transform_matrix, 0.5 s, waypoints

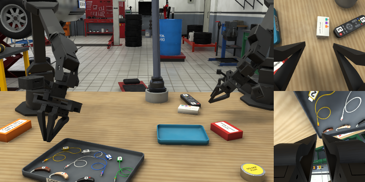R 473 -342 69, 41 -25 -87, 60 80 5, 11. L 203 180 73, -26 -54 -80, -91 41 3, 62. Camera 1089 -145 374, -96 5 -29, 5 100 0
right matrix: -0.682 0.604 0.413 0.473 0.550 0.796 -0.254 -0.342 -0.482 0.054 -0.875 0.069; gripper: 0.011
left matrix: -0.309 -0.913 -0.265 0.203 -0.734 0.406 -0.545 0.180 0.605 0.026 -0.796 0.073; gripper: 0.062

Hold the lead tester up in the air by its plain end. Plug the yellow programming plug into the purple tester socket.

right matrix: -0.682 0.604 0.413 0.473 0.551 0.795 -0.254 -0.342 -0.482 0.054 -0.875 0.069
left matrix: -0.312 -0.919 -0.239 0.179 -0.754 0.393 -0.527 0.144 0.578 0.016 -0.816 0.058
